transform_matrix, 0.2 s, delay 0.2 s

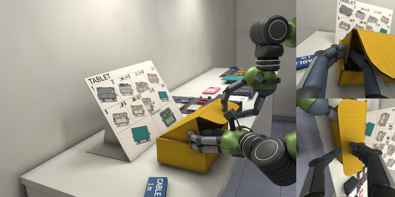R 438 24 953, 63 14 -77, 77 0 63, 22, tips 0 -19 145, 12 18 147, -12 22 147. L 514 134 905, 98 -14 -11, -14 -99 6, 0, tips 0 8 145, 12 -6 145, -12 -9 146. Base. Camera 276 757 1200, 50 -83 -26, -86 -50 -8
right matrix: -0.086 0.773 0.629 0.438 0.991 -0.001 0.136 0.024 0.106 0.634 -0.766 0.953; gripper: 0.022; thumb: 0.000 -0.019 0.145; index: 0.012 0.018 0.147; middle: -0.012 0.022 0.147
left matrix: 0.120 -0.138 0.983 0.514 0.045 -0.989 -0.144 0.134 0.992 0.062 -0.113 0.905; gripper: 0.000; thumb: 0.000 0.008 0.145; index: 0.012 -0.006 0.145; middle: -0.012 -0.009 0.146
base: 0.000 0.000 0.000

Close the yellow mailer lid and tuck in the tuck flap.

right matrix: -0.081 0.803 0.591 0.437 0.991 0.000 0.136 0.024 0.109 0.596 -0.795 0.974; gripper: 0.010; thumb: 0.000 -0.012 0.144; index: 0.012 0.011 0.145; middle: -0.012 0.015 0.146
left matrix: 0.120 -0.139 0.983 0.511 0.046 -0.988 -0.145 0.134 0.992 0.063 -0.113 0.906; gripper: 0.007; thumb: 0.000 0.014 0.145; index: 0.012 -0.012 0.146; middle: -0.012 -0.014 0.146
